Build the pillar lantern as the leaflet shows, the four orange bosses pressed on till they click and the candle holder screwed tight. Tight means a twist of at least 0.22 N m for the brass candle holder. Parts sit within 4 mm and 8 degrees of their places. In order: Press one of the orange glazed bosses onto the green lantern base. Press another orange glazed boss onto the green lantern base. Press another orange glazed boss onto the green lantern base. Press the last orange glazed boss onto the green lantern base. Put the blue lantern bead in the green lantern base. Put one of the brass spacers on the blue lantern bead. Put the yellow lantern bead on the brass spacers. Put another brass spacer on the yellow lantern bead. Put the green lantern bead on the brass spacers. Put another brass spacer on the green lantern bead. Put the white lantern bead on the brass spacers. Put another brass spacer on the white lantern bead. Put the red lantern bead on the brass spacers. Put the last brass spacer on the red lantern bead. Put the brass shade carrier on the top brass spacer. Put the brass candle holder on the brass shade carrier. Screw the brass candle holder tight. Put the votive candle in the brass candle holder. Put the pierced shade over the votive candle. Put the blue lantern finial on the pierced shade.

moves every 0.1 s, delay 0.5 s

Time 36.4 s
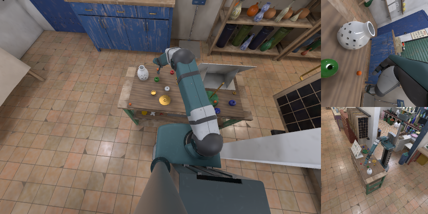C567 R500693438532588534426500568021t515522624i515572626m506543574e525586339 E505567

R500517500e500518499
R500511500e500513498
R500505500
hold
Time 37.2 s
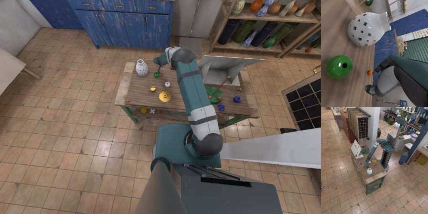C567 R500691438532588534426500568021t515522624i515572626m506543574e526585338 E505567

R494486499
R491485509500498499500
R489489520499498499500
R492502527
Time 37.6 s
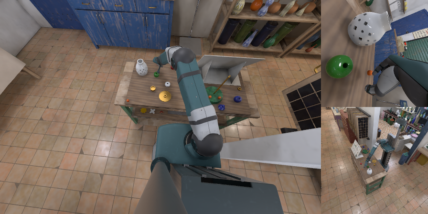C567 R500691438532588534426500568021t515522624i515572626m506543574e525585339 E505567

R496514528501501500500
R499519521502501501500
R499517511
R500510503
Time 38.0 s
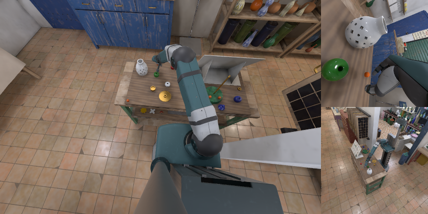C567 R497686441532588535425501566021t515522624i515572626m506543574e524585339 E505567

R500503501
hold
hold
R499504500
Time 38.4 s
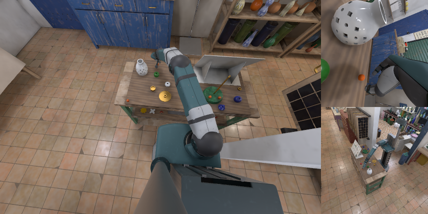C567 R496690450532588535425501567021t515522624i515572626m506543574e524597341 E505567

R499508501t500504500i500494500
R498513502
R498516503t500504500i500494499
R498515502t500504500i500494499
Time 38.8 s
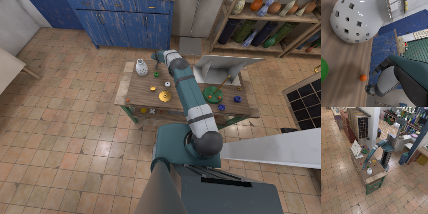C567 R496693451532588535425500567021t515522624i515572626m506543574e524601342 E505567

R499511501i500495500
R500506500t500504500
Rt500504500i500503500
Rt500502499i500497499
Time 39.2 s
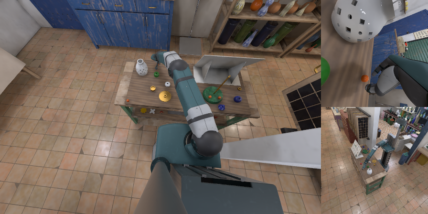C567 R495696451532588535425500567016t515525624i515568626m506543574e524604343 E505567

Rt500508498i501489497m500500498
Rt501514496i503482494m500500497
Rt501516495i503482494m500500497
R500499500t502517495m500500497
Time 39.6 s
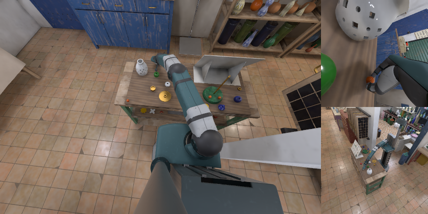C567 R495701452532588535425500567010t515528624i515563626m506543574e524609343 E505567

R503495498m500500497
R508489494500501500500m500500497
R518484485500502500500m500500497
R528481477500503500500
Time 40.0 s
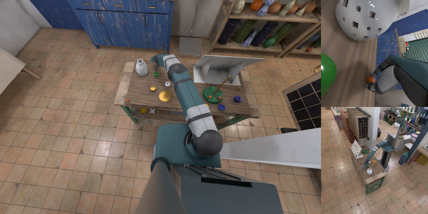C567 R495701452532588535425500567007t515530624i516560625m506543571e524609343 E505567

R535481471499504500500t502518494m500500497
R539483469499505500500
R541485468499505500500m500500497
R542487468499506500500
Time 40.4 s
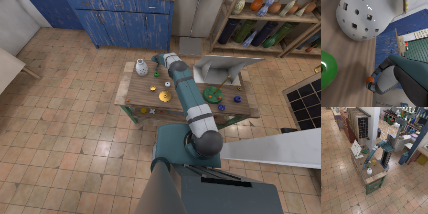C567 R497698450532588535426500567007t515529624i516560625m507543568e524605343 E505567

R543488468499506500500
R543489468499506500500t502517495m500501499
R543489468499506500500
R543490469500507500500
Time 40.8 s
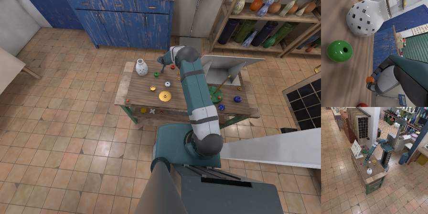C567 R512690437534588533430500572007t515530624i516560625m507544565e530584339 E505567

R544491469500507500500
R545492469499508499500
R546492469499508499500
R546493470499509500500
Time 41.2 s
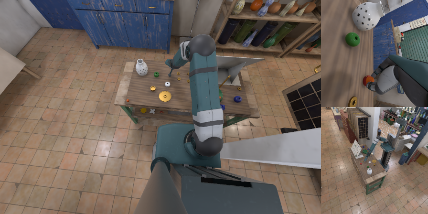C567 R529685423536588530437499578007t515530624i516560625m507544563e537569333 E505567

R546495471499509500500
R547497471500509499500
R548498472500510499500
R549498473499511500500
